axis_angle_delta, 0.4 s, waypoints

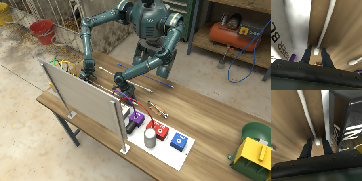R 556 -243 835, 0 -43 -90, 100 0 0, 30. L 556 191 835, 0 43 -90, -100 0 0, 30. Base. Camera 1171 704 1889, -51 -40 -76, -56 83 -6

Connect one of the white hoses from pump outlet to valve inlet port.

right position: 0.0 0.0 -0.1; rotation: 0.88 0.40 0.27 0.1; gripper: 0.0
left position: 0.0 0.0 -0.1; gripper: 0.0
base: 0.0 0.0 0.0
